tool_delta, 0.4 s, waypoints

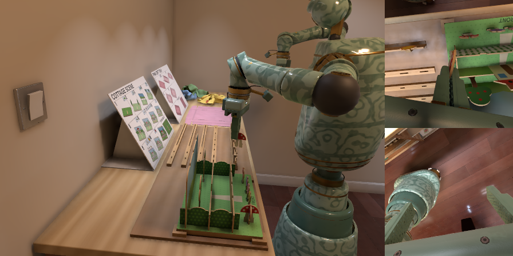R 486 229 1525, 1 100 0, 39 0 92, 110. L 145 298 821, 0 100 0, -42 0 -91, 2. Base. Camera 461, 1 32 95, 100 -3 0

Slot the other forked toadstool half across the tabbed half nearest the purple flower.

R500500500500502500500 L525529509500500468498 B500500500
